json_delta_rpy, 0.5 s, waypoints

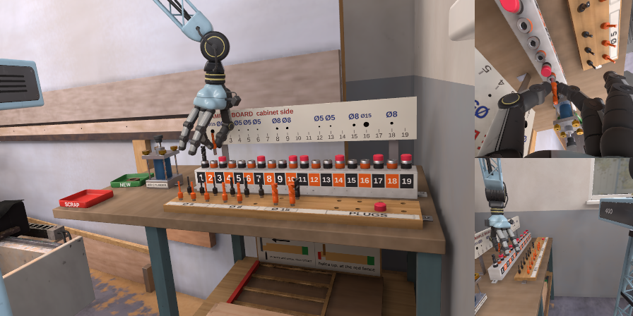R 612 -323 155, 8 15 -99, -76 65 3, 7, tips 0 -16 175, 30 100 175, 0 14 178, -30 95 176. Base. Camera -398 -556 311, 97 16 -20, 14 -98 -10

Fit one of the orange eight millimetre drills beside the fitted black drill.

{"arm": {"position": {"x": 14.0, "y": 10.0, "z": -14.9}, "rotation": {"roll": 0.2, "pitch": -0.3, "yaw": 0.1}, "grip": 0.00, "thumb": {"thumb_x": 0.0, "thumb_y": 23.5, "thumb_z": -11.7}, "index": {"index_x": 0.0, "index_y": -0.3, "index_z": 0.2}, "middle": {"middle_x": 0.0, "middle_y": -36.9, "middle_z": -21.0}, "ring": {"ring_x": 0.0, "ring_y": 0.0, "ring_z": -0.1}}}
